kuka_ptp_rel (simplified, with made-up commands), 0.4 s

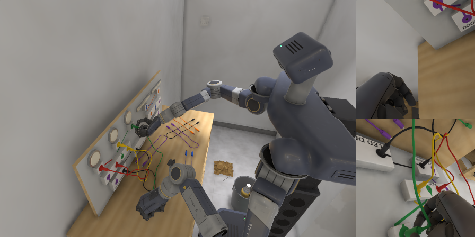R joints 39 77 -93 91 36 -27 -85, 666 -72 257, 99 10 4, -4 71 -70, 1, tips 17 35 106, 18 57 108, 7 45 63, -10 43 56, -22 41 51. L joints 63 68 -92 115 32 -90 66, 464 277 144, -4 13 -99, -94 -34 0, 11, tips 18 -28 106, 17 -65 108, 6 -44 74, -10 -40 66, -21 -39 59. Torso joints 638. Base. Camera 302 626 878, 16 -79 -59, -98 -21 2

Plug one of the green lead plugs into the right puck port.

R: PTP_REL {A1 -1.16, A2 1.41, A3 -0.93, A4 -3.19, A5 2.69, A6 2.33, A7 -1.17}
R: GRIP(0.0)
L: PTP_REL {A1 -0.36, A2 0.00, A3 0.07, A4 -0.54, A5 0.07, A6 0.14, A7 -0.10}
SET_base({forward -0.4, left 0.0, turn_left 0.00})
